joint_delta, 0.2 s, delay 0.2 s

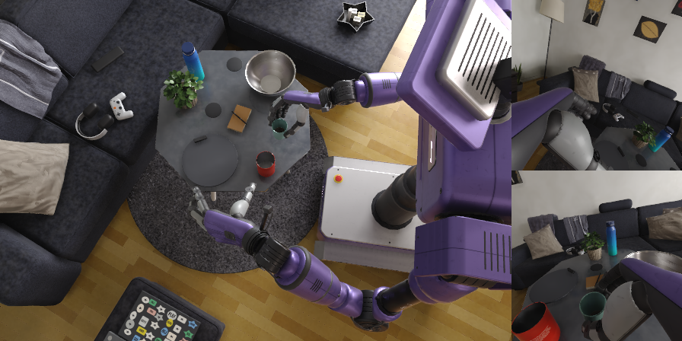R joints -18 13 -12 121 -5 -41 72, 591 -231 570, 40 56 -73, 82 -57 1, 60, tips 26 39 217, 36 124 219, 7 125 219, -21 118 213, -48 122 191. L joints 16 17 -6 124 37 -70 56, 738 180 882, 19 -79 -58, -97 -25 2, 168, tips 26 18 216, 37 -182 218, 7 -183 219, -22 -184 213, -49 -181 180. Torso joints 389. Camera 496 531 2266, 10 -30 -95, -99 -16 -5

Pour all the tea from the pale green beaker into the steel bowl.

R532568526586550375489485t501514498i500490498m500495499l500500500 L500500500500499500500500
